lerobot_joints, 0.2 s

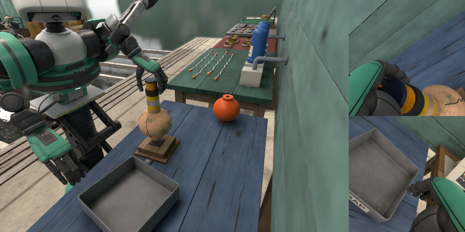R joints 23 108 -30 144 57 -48 65, 371 -286 906, -7 1 -100, 100 0 -7, 96, tips 15 -12 123, 21 106 124, 4 106 125, -13 107 122, -28 104 102. L joints 146 33 -122 129 83 -73 105, 425 76 1024, 0 1 -100, -97 -23 0, 66, tips 15 -6 124, 21 -87 126, 4 -88 125, -12 -88 122, -28 -89 109. Torso joints 236. Base. Camera 868 -473 1335, -45 72 -53, 86 51 -3
{"right_j1.pos": 22.6, "right_j2.pos": 108.3, "right_j3.pos": -30.3, "right_j4.pos": 144.1, "right_j5.pos": 56.5, "right_j6.pos": -48.0, "right_j7.pos": 65.2, "right_grip.pos": 100, "right_thumb_x.pos": 14.9, "right_thumb_y.pos": -12.0, "right_thumb_z.pos": 123.1, "right_index_x.pos": 21.1, "right_index_y.pos": 105.6, "right_index_z.pos": 124.2, "right_middle_x.pos": 3.9, "right_middle_y.pos": 106.3, "right_middle_z.pos": 125.3, "right_ring_x.pos": -12.5, "right_ring_y.pos": 106.7, "right_ring_z.pos": 121.6, "right_little_x.pos": -28.2, "right_little_y.pos": 104.4, "right_little_z.pos": 102.2, "left_j1.pos": 146.1, "left_j2.pos": 32.9, "left_j3.pos": -121.9, "left_j4.pos": 129.2, "left_j5.pos": 82.8, "left_j6.pos": -72.7, "left_j7.pos": 105.3, "left_grip.pos": 69, "left_thumb_x.pos": 14.7, "left_thumb_y.pos": -6.3, "left_thumb_z.pos": 124.3, "left_index_x.pos": 20.8, "left_index_y.pos": -87.3, "left_index_z.pos": 125.6, "left_middle_x.pos": 3.7, "left_middle_y.pos": -87.6, "left_middle_z.pos": 125.5, "left_ring_x.pos": -12.4, "left_ring_y.pos": -88.0, "left_ring_z.pos": 121.9, "left_little_x.pos": -27.6, "left_little_y.pos": -89.5, "left_little_z.pos": 109.1, "t1.pos": 235.8, "forward.pos": 0.0, "left.pos": 0.0, "turn_left.pos": 0.0}

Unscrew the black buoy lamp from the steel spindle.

{"right_j1.pos": 22.7, "right_j2.pos": 108.5, "right_j3.pos": -30.3, "right_j4.pos": 144.2, "right_j5.pos": 56.7, "right_j6.pos": -47.9, "right_j7.pos": 65.2, "right_grip.pos": 100, "right_thumb_x.pos": 14.9, "right_thumb_y.pos": -12.0, "right_thumb_z.pos": 123.1, "right_index_x.pos": 21.1, "right_index_y.pos": 105.6, "right_index_z.pos": 124.3, "right_middle_x.pos": 3.9, "right_middle_y.pos": 106.3, "right_middle_z.pos": 125.3, "right_ring_x.pos": -12.6, "right_ring_y.pos": 106.7, "right_ring_z.pos": 121.6, "right_little_x.pos": -28.2, "right_little_y.pos": 104.3, "right_little_z.pos": 102.2, "left_j1.pos": 145.3, "left_j2.pos": 45.5, "left_j3.pos": -123.6, "left_j4.pos": 132.6, "left_j5.pos": 79.2, "left_j6.pos": -57.4, "left_j7.pos": 74.7, "left_grip.pos": 69, "left_thumb_x.pos": 14.8, "left_thumb_y.pos": -6.9, "left_thumb_z.pos": 124.3, "left_index_x.pos": 20.8, "left_index_y.pos": -87.3, "left_index_z.pos": 125.6, "left_middle_x.pos": 3.7, "left_middle_y.pos": -87.8, "left_middle_z.pos": 125.5, "left_ring_x.pos": -12.4, "left_ring_y.pos": -88.2, "left_ring_z.pos": 121.9, "left_little_x.pos": -27.2, "left_little_y.pos": -89.1, "left_little_z.pos": 109.2, "t1.pos": 235.1, "forward.pos": 0.0, "left.pos": -0.1, "turn_left.pos": 0.0}
